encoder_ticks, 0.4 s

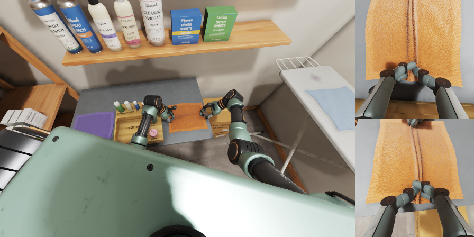R joints 31 -7 51 29 -90 -21, 539 -42 21, -14 56 -81, 92 37 10, 0, tips 0 1 144, 12 3 146, -12 18 145. L joints 0 -2 100 16 -88 22, 460 154 20, 19 -31 -93, -93 -37 -7, 0, tips 0 3 145, 12 -6 148, -12 -23 145. Torso joints 706. Base. Camera 114 17 728, 44 12 -89, 26 -97 0
2406,1971,2634,2379,1026,1804,0,0,1,144,12,3,146,-12,18,145,2045,2025,3185,2232,1044,2297,0,0,3,145,12,-6,148,-12,-23,145,706,0,0,2048

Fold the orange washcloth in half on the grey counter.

2402,1973,2652,2388,1006,1809,0,0,17,133,12,-12,138,-12,6,141,2037,2027,3206,2240,1039,2296,0,0,-15,133,12,16,137,-12,-13,142,706,0,0,2048
